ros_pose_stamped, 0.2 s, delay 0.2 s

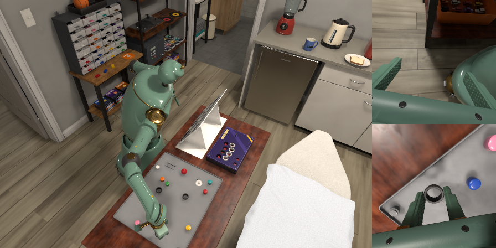R 274 -791 778, -1 -1 -100, -64 77 0, 33. L 209 352 558, 49 -42 -77, -65 -76 0, 110. Base. Camera 403 -1207 1930, -4 71 -71, 100 8 3
right_pose: {position: {x: 0.2739, y: -0.7909, z: 0.7783}, orientation: {x: 0.341, y: -0.940, z: 0.002, w: 0.004}}
right_gripper: {position: 0.0333}
left_pose: {position: {x: 0.2093, y: 0.3523, z: 0.5581}, orientation: {x: 0.881, y: -0.328, z: 0.320, w: 0.117}}
left_gripper: {position: 0.1100}
base: {forward: 0.0000, left: 0.0000, turn_left: 0.000}

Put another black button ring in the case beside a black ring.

right_pose: {position: {x: 0.2742, y: -0.7910, z: 0.7878}, orientation: {x: 0.342, y: -0.940, z: 0.002, w: 0.004}}
right_gripper: {position: 0.0000}
left_pose: {position: {x: 0.2094, y: 0.3524, z: 0.5580}, orientation: {x: 0.881, y: -0.328, z: 0.320, w: 0.117}}
base: {forward: 0.0000, left: 0.0001, turn_left: 0.000}
